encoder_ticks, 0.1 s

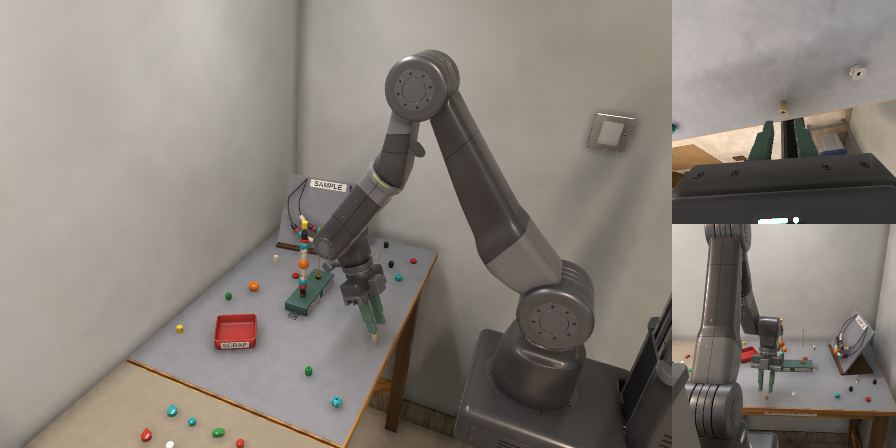R joints 2 47 101 5 56 5, 388 -59 52, -41 8 -91, -17 -99 -1, 27. Torso joints 443. Base. Camera 162 775 748, 33 -82 -47, -91 -40 5
2065,2586,3203,2100,2684,2100,27,443,0,0,2048

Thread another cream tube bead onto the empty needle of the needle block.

2067,2608,3200,2100,2665,2097,27,443,0,0,2048
